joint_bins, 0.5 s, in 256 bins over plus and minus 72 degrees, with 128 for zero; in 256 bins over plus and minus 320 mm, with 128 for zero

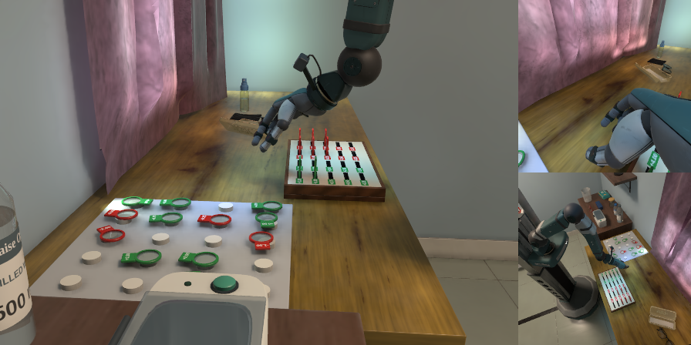R joints -5 54 119 -42 59, 605 86 99, 35 55 -76, 78 -62 -8, 23, tips 15 20 125, 15 74 125, 6 44 74. Torso joints 714. Base. Camera 85 833 354, 54 -77 -33, -82 -58 0

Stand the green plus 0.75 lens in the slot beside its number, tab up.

106 131 104 158 129 62 128 128 128 128 128 128 128 128 128 128 128 128 128
